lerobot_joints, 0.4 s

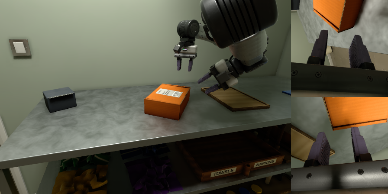R joints 14 19 -81 118 17 -101 -37, 176 -6 182, 0 0 -100, 86 51 0, 40. L joints -39 12 -65 99 -80 -89 21, 10 58 149, 66 39 -64, -55 -33 -76, 40. Torso joints 698. Base. Camera -359 606 347, 76 -54 -37, -58 -81 0
{"right_j1.pos": 13.9, "right_j2.pos": 19.2, "right_j3.pos": -80.5, "right_j4.pos": 117.9, "right_j5.pos": 17.0, "right_j6.pos": -100.7, "right_j7.pos": -36.9, "right_grip.pos": 43, "left_j1.pos": -39.0, "left_j2.pos": 12.0, "left_j3.pos": -65.3, "left_j4.pos": 99.0, "left_j5.pos": -80.1, "left_j6.pos": -88.6, "left_j7.pos": 20.9, "left_grip.pos": 42, "t1.pos": 698.1, "forward.pos": 0.0, "left.pos": 0.0, "turn_left.pos": 0.0}

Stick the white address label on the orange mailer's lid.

{"done": true}
